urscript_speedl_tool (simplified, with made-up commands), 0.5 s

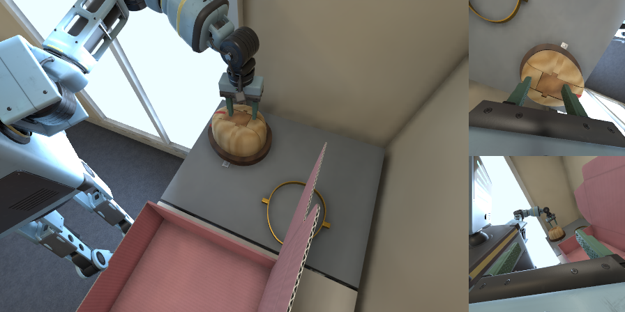R -502 273 -129, 64 7 77, 74 21 -64, 110. L -12 573 479, 0 100 -10, -97 2 25, 61. Base. Camera 1596, -6 86 50, 100 6 0

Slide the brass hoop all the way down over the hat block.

right: speedl(in_tool([0.000, 0.000, 0.000, 0.00, 0.00, 0.00]), a=5)
right: rq_move(0)
left: speedl(in_tool([0.087, -0.133, 0.011, 0.23, 0.44, -0.99]), a=5)
left: rq_move(186)
set_base([0.000, 0.000, 0.000])
